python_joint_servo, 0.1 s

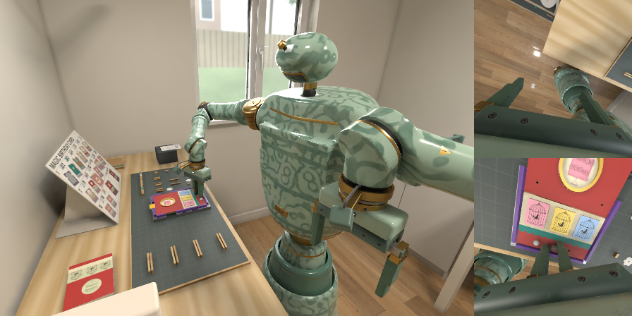R joints 72 81 -88 137 -139 90 13, 315 -322 45, 0 0 -100, 33 -94 0, 17. L joints 106 79 -77 135 153 -130 105, 336 319 250, -1 0 -100, -1 -100 0, 110. Torso joints 290. Base. Camera 651 453 555, -52 -76 -39, -83 56 1
right.servo_j([1.252, 1.416, -1.543, 2.394, -2.426, 1.576, 0.223])
right.gripper.move(0.017)
left.servo_j([1.853, 1.372, -1.340, 2.353, 2.663, -2.261, 1.824])
left.gripper.move(0.110)
torso.move(0.290)
base.move(0.000, 0.000, 0.000)

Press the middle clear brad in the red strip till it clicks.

right.servo_j([1.259, 1.419, -1.537, 2.399, -2.419, 1.587, 0.217])
